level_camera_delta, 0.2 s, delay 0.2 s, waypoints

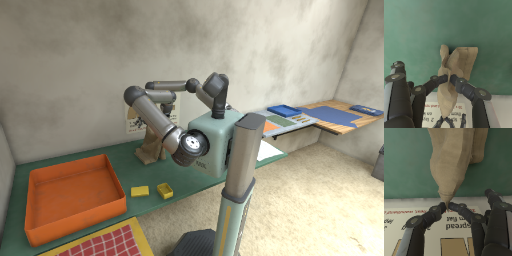R -295 638 1440, -11 98 15, -81 0 -59, 1, tips 0 -11 143, 23 78 145, 0 8 144, -23 85 143. L -160 639 1235, -14 97 20, -84 -1 -53, 0, tips 0 12 143, 23 -88 140, 0 -6 144, -23 -78 145. Base. Camera 830, 3 42 91, 100 -7 0

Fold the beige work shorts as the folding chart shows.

R512500508500500500499t500519491i500500500m500471483r500504497 L512501508500500500499t500481490i500500500m500527483r500500500 B500500500
